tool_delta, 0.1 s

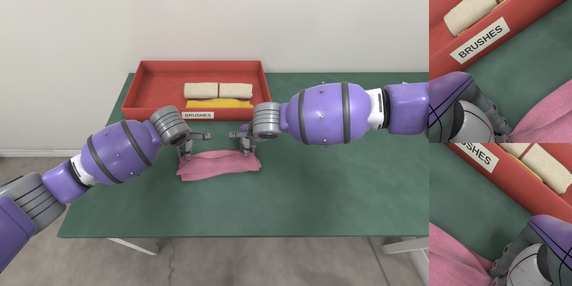R 104 527 347, 2 98 -22, -7 22 97, 0, tips 15 38 124, 22 51 126, 3 53 127, -13 48 122. L -88 527 334, 1 98 -22, 7 -22 -97, 0, tips 16 -36 125, 21 -50 125, 3 -47 125, -13 -48 122. Base. Head 0 54. Camera 549, 0 81 59, 100 0 0

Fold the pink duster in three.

R500500500491500500511t500492500i499513501m501511499r500516501 L500500500509500500510t499506499i500486500m500486500r500484500 B500500500 E499500
